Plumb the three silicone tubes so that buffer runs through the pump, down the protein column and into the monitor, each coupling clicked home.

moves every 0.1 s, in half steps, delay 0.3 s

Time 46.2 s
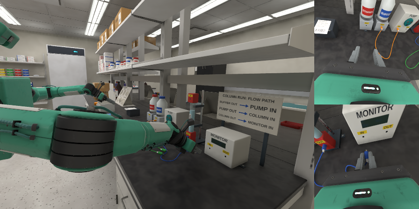C510 R553584414572558539548500412013e468525314 L415549546580553529534500406043e280530544

hold
R497498498
R500498500
R512498507
R524498515500498500500
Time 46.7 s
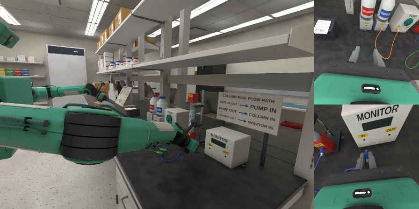C510 R557585416572558539548500412013e469525319 L415549546580553529534500406043e280530544

R532498517
R533498518
R527498514
R520498510
R516496508
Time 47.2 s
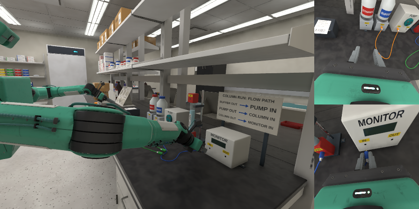C510 R563585420571558540549500413013e470526324 L415549546580553529534500406043e280530544

R516498508
R519500507
R523500509e502504534
R521500508500500496500e503500530
Re502500520
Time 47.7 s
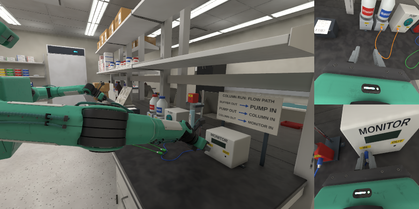C510 R567585422571558540549500413013e471526331 L415549546580553529534500406043e280530544

hold
hold
R504500500
R499498497
R498498496
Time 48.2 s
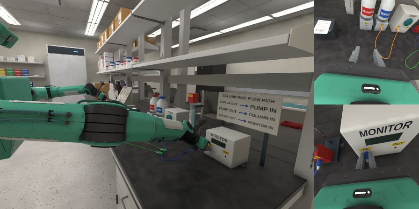C510 R568585423571558540549500413013e471525334 L415549546580553529534500406043e280530545

R496496495
hold
hold
hold
hold
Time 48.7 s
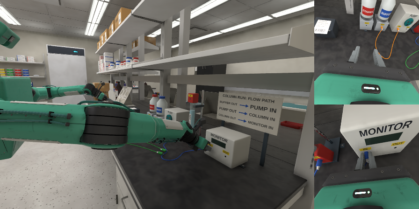C510 R568585423572557540549499413013e471525332 L415549547580553529534500406043e280530544

R495496497500500500517
hold
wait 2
R491494495
R480486487
R458474481502502501500
